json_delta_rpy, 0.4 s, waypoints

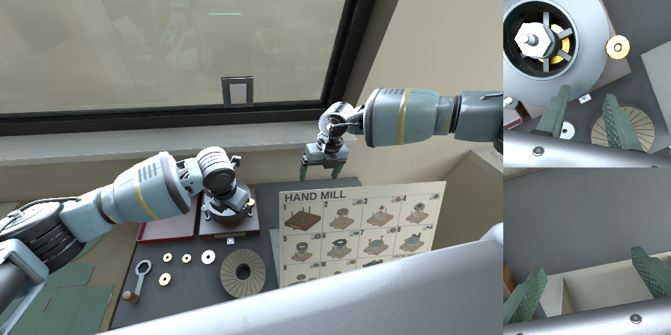R 486 -320 962, -1 -1 -100, -12 -99 1, 97. L 436 -30 934, 13 -13 -98, -71 -70 0, 38. Base. Head -12 45. Camera 107 -17 1434, 69 -15 -71, -21 -98 0

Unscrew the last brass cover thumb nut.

{"right": {"position": {"x": -0.2, "y": -0.2, "z": -0.2}}, "left": {"position": {"x": 27.0, "y": -59.8, "z": 10.8}, "rotation": {"roll": 7.3, "pitch": 7.3, "yaw": -27.8}}, "base": {"forward": -0.2, "left": 0.0, "turn_left": 0.0}, "head": {"pan": 0.1, "tilt": 0.0}}
